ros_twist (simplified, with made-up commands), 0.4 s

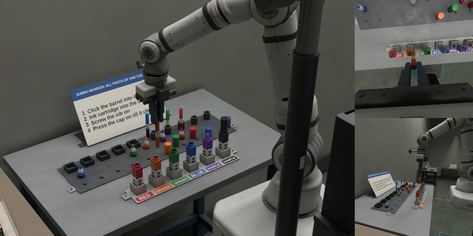R 424 218 225, 1 -1 -100, 8 -100 1, 12. Base. Camera -820 907 1036, 74 -45 -49, -52 -85 -1

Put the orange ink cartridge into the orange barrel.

twist: {linear: {x: -0.018, y: 0.024, z: -0.026}, angular: {x: 0.00, y: 0.00, z: 0.00}}
gripper: {position: 0.010}
cmd_vel: {linear: {x: 0.000, y: 0.000}, angular: {z: 0.000}}
